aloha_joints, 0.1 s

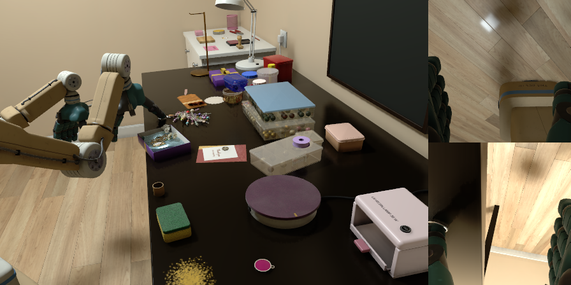R joints 58 4 86 -163 108 61, 703 -62 759, 35 23 -91, -77 63 -14, 156, tips 0 -97 180, 43 93 184, 14 93 184, -14 93 184, -43 93 184. L joints 54 16 66 19 -116 100, 643 243 622, -11 0 -99, 0 -100 0, 156, tips 0 97 180, 43 -93 183, 14 -93 183, -14 -93 183, -43 -93 183. Torso joints 277. Camera -147 -1031 1282, 72 52 -45, 56 -83 -6
[0.943, 0.280, 1.157, 0.323, -2.028, 1.745, 1.00, 0.000, 0.097, 0.180, 0.043, -0.093, 0.183, 0.014, -0.093, 0.183, -0.014, -0.093, 0.183, -0.043, -0.093, 0.183, 1.006, 0.067, 1.505, -2.852, 1.884, 1.059, 1.00, 0.000, -0.097, 0.180, 0.043, 0.093, 0.184, 0.014, 0.093, 0.184, -0.014, 0.093, 0.184, -0.043, 0.093, 0.184, 0.277]

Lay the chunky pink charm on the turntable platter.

[0.942, 0.279, 1.158, 0.322, -2.028, 1.745, 1.00, 0.000, 0.097, 0.180, 0.043, -0.093, 0.183, 0.014, -0.093, 0.183, -0.014, -0.093, 0.183, -0.043, -0.093, 0.183, 0.965, 0.064, 1.586, -2.847, 1.940, 1.070, 1.00, 0.000, -0.095, 0.181, 0.043, 0.093, 0.183, 0.014, 0.094, 0.184, -0.014, 0.093, 0.183, -0.043, 0.093, 0.183, 0.277]
